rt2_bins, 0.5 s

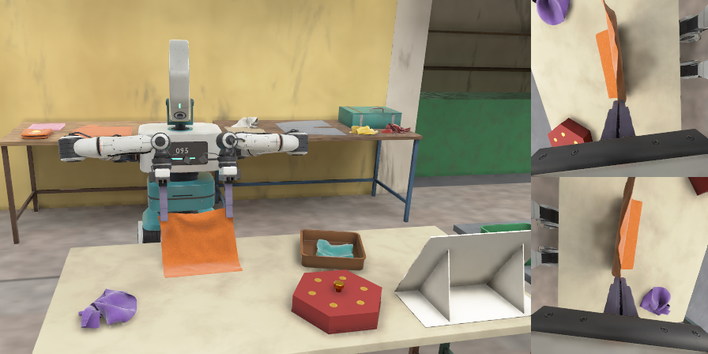R 449 -83 968, 30 0 -95, 95 -2 30, 2. L 451 140 969, 30 -1 -95, -95 1 -30, 2. Base. Camera 2008 -117 1606, -93 23 -30, 23 97 4

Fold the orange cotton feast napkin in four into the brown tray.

0 103 128 103 128 152 129 255 105 129 103 128 152 128 246 128 128 128
